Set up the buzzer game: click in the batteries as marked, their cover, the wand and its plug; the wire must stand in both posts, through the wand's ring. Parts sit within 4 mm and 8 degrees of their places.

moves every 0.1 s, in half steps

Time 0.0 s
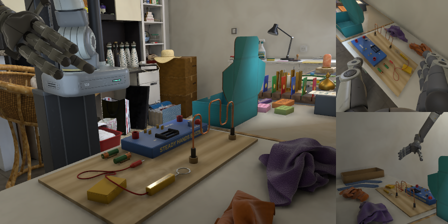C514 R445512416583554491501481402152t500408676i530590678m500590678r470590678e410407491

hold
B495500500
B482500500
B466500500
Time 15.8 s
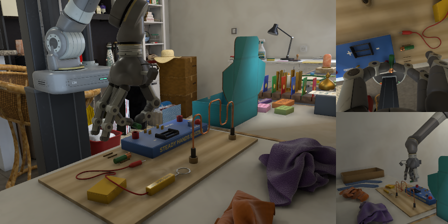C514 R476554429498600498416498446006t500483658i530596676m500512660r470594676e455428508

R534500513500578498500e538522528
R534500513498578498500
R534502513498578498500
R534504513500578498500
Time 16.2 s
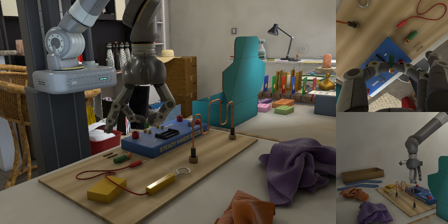C514 R484554432499600499400499504006t500483658i530596676m500512660r470594676e463433514

R533506511500578500500
R535508511498574500500
R534510513498562500500
R532514513498546500500
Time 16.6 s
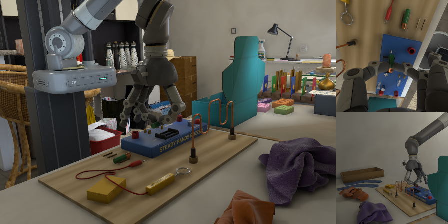C514 R491556435499600499417499556006t500483658i530596676m500512660r470594676e472441520

R534524513500522498500
R532526513500506498500
R517516507500500500500
R506506503
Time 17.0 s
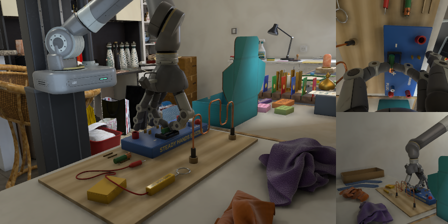C514 R498560437499600499424499565006t500483658i530596676m500512660r470594676e476445522

R500502500
hold
hold
hold
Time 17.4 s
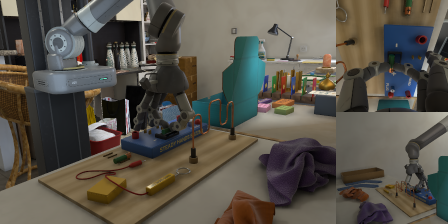C514 R498561437499600499424500564006t500483658i530596676m500512660r470594676e476446522

R500500500507500507500t500508496m500489494r500501500
R502500498514500514500t500510495m500485492
R505504497514500514500i500499500
R504506499512500512500t500510494m500484491r500499500
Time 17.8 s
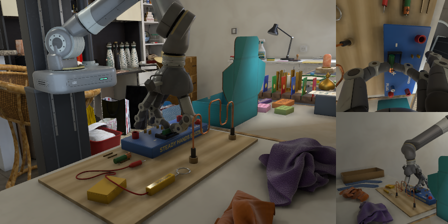C514 R498561437490599508424487564006t500483659i530595676m500512660r470595676e478450518

R500506502i500499500
R498506500
R498510500
R500514500
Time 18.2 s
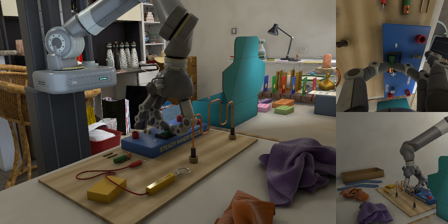C514 R498562437488599510424485564006t500483658i530594676m500512660r470594676e479452515

R500516500
R500516502
hold
hold
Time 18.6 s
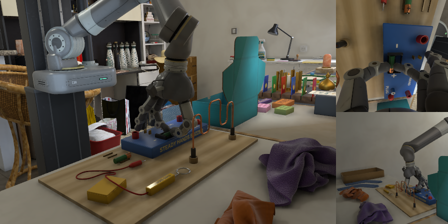C514 R498563437489599510424485564006t500483658i530594676m500513660r470594676e479453515

R500504502t500505498m500491496
R500498502t500500501m500499500
R500496502t500498500m500501500
Rt500497500m500503500
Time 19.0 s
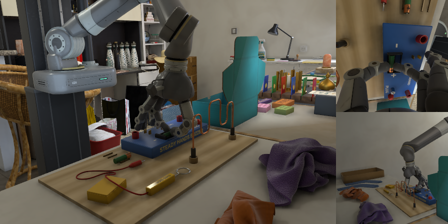C514 R498563437489599510424485564006t500483659i530594676m500512661r470594676e479453515

R500494500t500496499m500505500
R500492498t500498500i500510495r500510495
R500486500i500517491r500517491
R496478497i500520488r500517491
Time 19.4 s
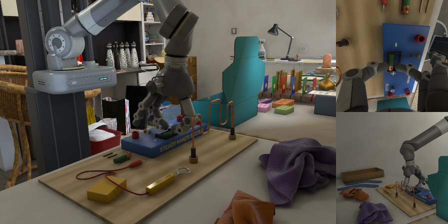C514 R498561437488599510424485564014t500480658i530606671m500517661r470606671e478452516

R482470487i500516489r500516490
R464466472498500498500i500514489r500514490
R440472457497500495500i500510492r500511491
R423482446495500493500r500507494
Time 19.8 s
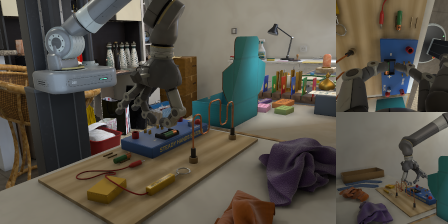C514 R488554430491599508424488564014t500480658i530622659m500517661r470622660e475447513

R416494439495502493500
R418504440495502495500i500502499r500502498
R433522450495502495500
R447538464497500495500
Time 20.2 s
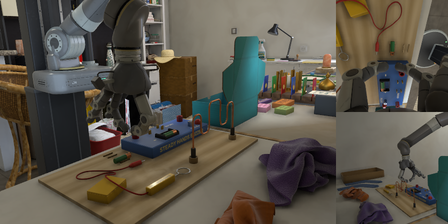C514 R472557418496600505424494565014t500480658i530625657m500517661r470624657e469444504

R465542477496500497500
R482536487
R493522495
R496510497
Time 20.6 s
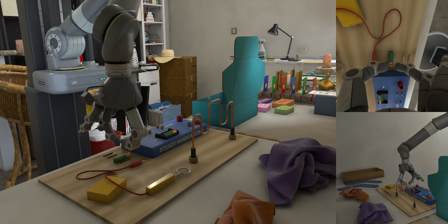C514 R468564415496600503424495565014t500480658i530625657m500517661r470624657e469447500

hold
hold
R502500500
hold
R500502500
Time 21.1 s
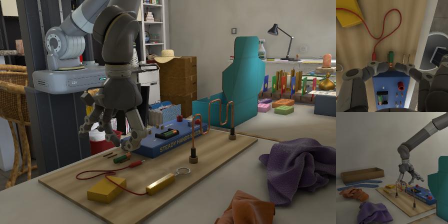C514 R468564415496600503424495565014t500480658i530625657m500517661r470624657e469448500

R502512500
R502524498
R502528498
R500524500
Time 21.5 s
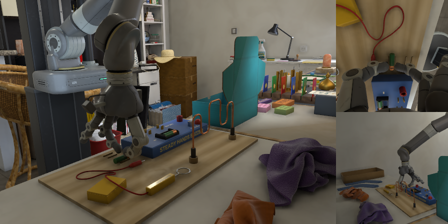C514 R468569415496600503424495565014t500480658i530625657m500517661r470624657e470450498

R500516500
R500510500
R500506500
hold
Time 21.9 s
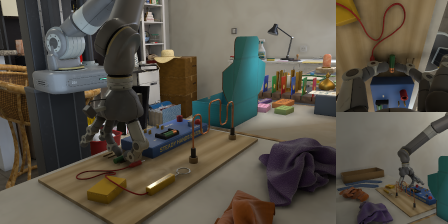C514 R468571415496600503424495565014t500480658i530625657m500517661r470624657e471451498

Rt500501499
hold
Rt500505500m500495500
Rm500494499
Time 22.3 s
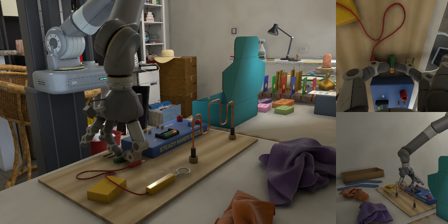C514 R468571415496600503424495565010t500482658i530625657m500515661r470624657e471451498

Rt500504500
Rt500504500m500494500
Rt500501499m500497499r500500501
R500500500t500503497i500497503m500493496r500495504
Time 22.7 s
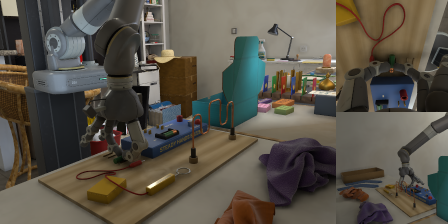C514 R468571415496600503424495565006t500484659i530625657m500513661r470625657e471451498

Rt500505496i500492506m500490493r500493506
Ri500492507r500490509
Rt500506497i500492506m500489494r500493505
Ri500492506r500495504
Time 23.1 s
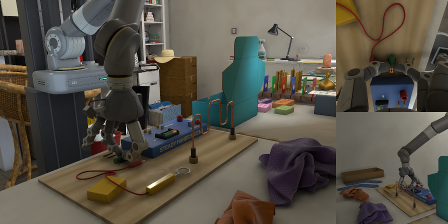C514 R468571415496600503424495565006t500483658i530617663m500513660r470613666e471451498

Ri500492506r500494504
Ri500492505r500493504
Ri500492505r500495503
R500498500r500495503
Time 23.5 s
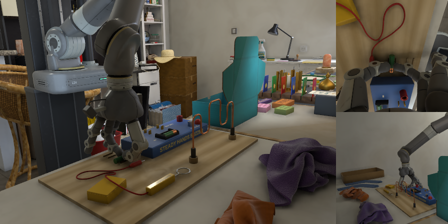C514 R468571415496600503424495565006t500483658i530607671m500513660r470606671e471451498

R500490500i500494504r500495503
R502478500
R505452505498500498500
R514430516497498493500t500507496i500500499
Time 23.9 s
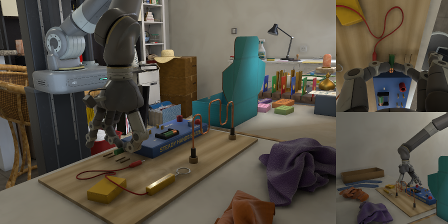C514 R470563416498600502424497565006t500483658i530601674m500513660r470601674e470448500

R535432537495498493500
R555448554493500493500i500501499r500499500
R571472567493500493500i500496502
R573492569495500493500
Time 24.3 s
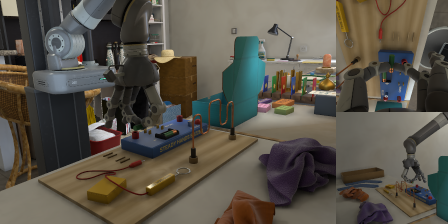C514 R482554428504600497424505565006t500483658i530600674m500513660r470600674e468438514

R566510562495498493500r500497501
R557520553497498495500
R543524541498500498500i500498501r500496502
R528524526500500498500
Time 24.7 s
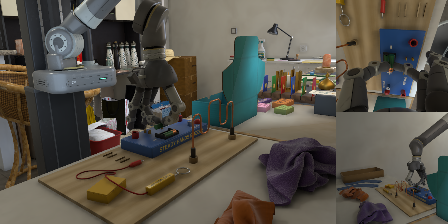C514 R494558439506600494424509564006t500483658i530597676m500513660r470596676e470438524

R514518514
R503508505
R500502500
hold
hold
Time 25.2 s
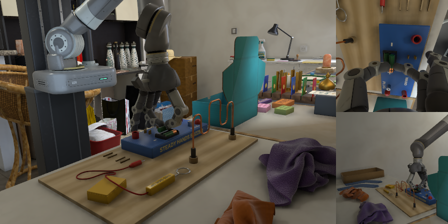C514 R495560440507600495424509564006t500483658i530596676m500513660r470595676e471439525

hold
R498502502
R498506502
R500508502
R500508502
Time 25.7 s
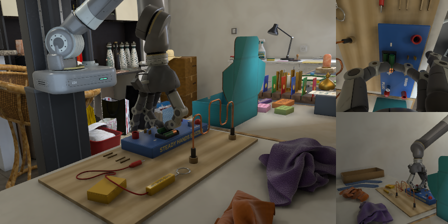C514 R495561440507600495424509564006t500483658i530596676m500513660r470595676e471439525

R500506500
R500504500
hold
hold
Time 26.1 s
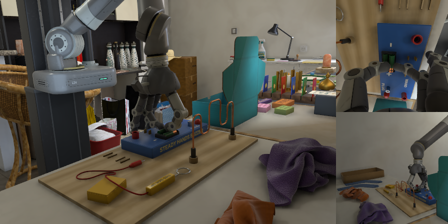C514 R495562440507600495424509564006t500483658i530596676m500513660r470595676e472439525

Rt500505497i500499500m500492496r500499500
Rt500502499m500497499r500499500
Rt500499500i500501500m500501500r500501500
Rt500498500i500501500m500502500r500501500
Rt500496500m500504500
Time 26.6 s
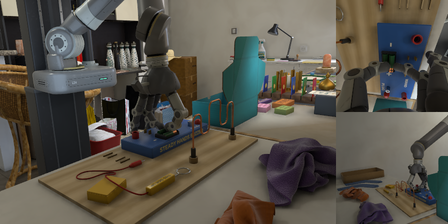C514 R495562440507600495424509564007t500483658i530597676m500513660r470596676e472439525

Ri500506497m500505500r500506497
Rt500498500i500514492r500515492
Rr500514492
Ri500513491r500513491
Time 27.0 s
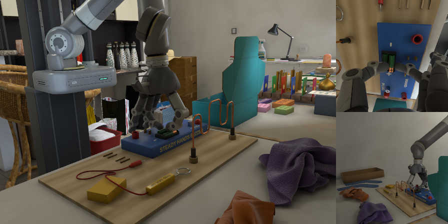C514 R495562440507600495424509564015t500480658i530607670m500518661r470607670e472439525

Ri500513491r500511492
Ri500512491r500512491
R498496500i500509493r500510492
R498492500i500505496m500499500r500507494
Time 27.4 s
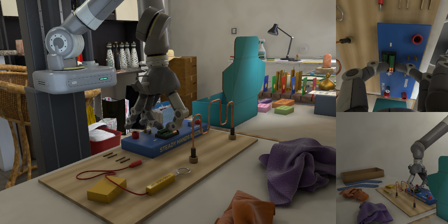C514 R495562440507600495424509564015t500480658i530621661m500518661r470620661e472439525

R500486500i500504496
R502484498i500503497
R509486491
R514490486
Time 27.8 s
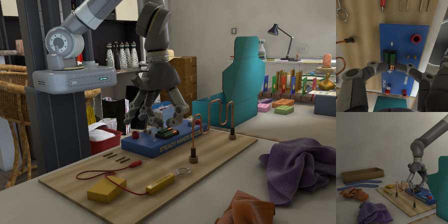C514 R495559439507600495424509564014t500480658i530624657m500517660r470624657e471438525

R514498484
R512504488
R507506493
R502502498
